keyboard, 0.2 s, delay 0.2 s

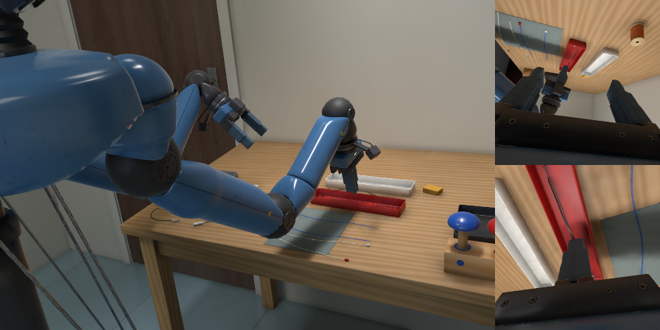R 215 534 1144, 14 98 16, -61 21 -76, 0. L -27 406 1280, 65 71 -26, 39 -2 92, 94. Camera 597, -4 36 93, 99 12 0

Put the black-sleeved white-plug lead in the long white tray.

R> r12 s1 i3 l2
